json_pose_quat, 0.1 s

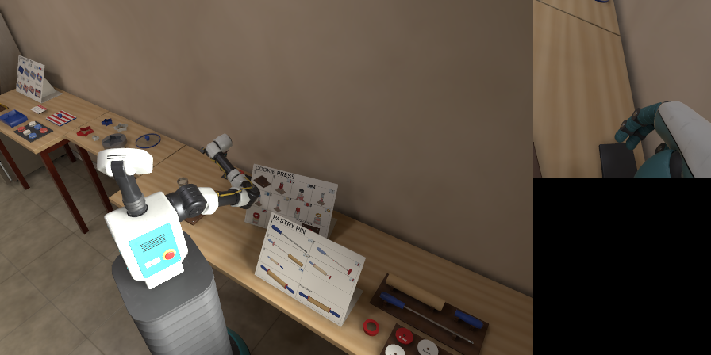R 489 -518 164, -2 2 -100, 98 -19 -2, 57, tips 15 11 124, 24 83 125, 6 83 125, -10 41 66, -21 39 60. Base. Camera -1002 87 1380, 66 -39 -64, -55 -83 -6
{"arm": {"position": [0.489, -0.518, 0.164], "rotation": [0.013, -0.773, -0.635, 0.000], "gripper": 0.057, "thumb": [0.015, 0.011, 0.124], "index": [0.024, 0.083, 0.125], "middle": [0.006, 0.083, 0.125], "ring": [-0.010, 0.041, 0.066], "little": [-0.021, 0.039, 0.060]}, "base": [0.000, 0.000, 0.000]}

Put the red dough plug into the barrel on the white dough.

{"arm": {"position": [0.499, -0.568, 0.135], "rotation": [0.007, -0.810, -0.586, -0.001], "gripper": 0.058, "ring": [-0.010, 0.040, 0.066], "little": [-0.022, 0.039, 0.060]}}
